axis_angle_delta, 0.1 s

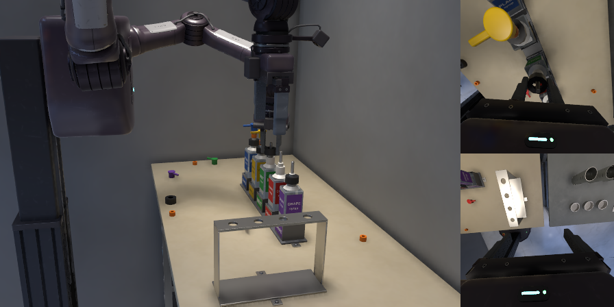R 376 -401 450, 0 0 -100, 0 -100 0, 110. L 568 179 212, 0 0 -100, 88 -48 0, 37. Base. Camera 131 -1174 634, 21 93 -29, 98 -22 1

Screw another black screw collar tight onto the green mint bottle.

right position: 0.0 0.0 0.0; rotation: -0.64 0.76 -0.06 0.1
left position: 0.0 0.0 -0.4; rotation: -0.51 -0.86 -0.01 0.1; gripper: 2.8
base: 0.0 0.0 0.0
